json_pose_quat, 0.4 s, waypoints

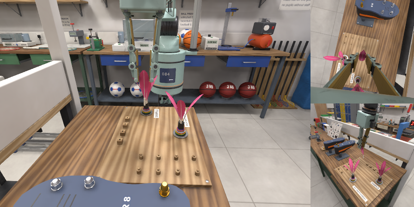R 906 -119 264, 23 0 -97, 5 -100 1, 31. Camera 1383 -77 411, -89 -1 -46, -2 100 0
{"arm": {"position": [0.906, -0.119, 0.264], "rotation": [0.004, 0.993, 0.026, 0.115], "gripper": 0.031}}

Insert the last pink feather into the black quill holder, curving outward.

{"arm": {"position": [0.895, -0.069, 0.284], "rotation": [-0.033, 0.947, 0.300, 0.109]}}
